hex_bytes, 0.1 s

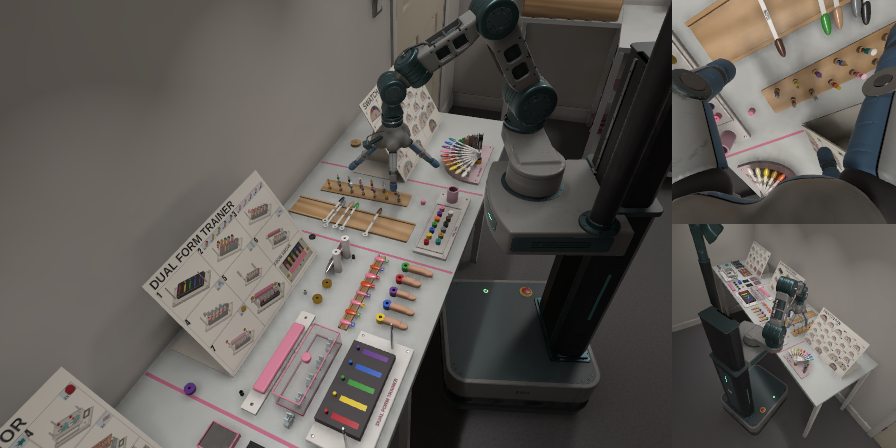R 92 813 1097, 1 100 0, 10 0 100, 141, tips 0 -80 157, 124 0 138, 0 80 157, -124 0 138. Base. Camera 1721, -7 68 73, 99 10 0

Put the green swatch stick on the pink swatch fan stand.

8E974D83D80080C8A51EA800800800800800800800800800800800800800800800
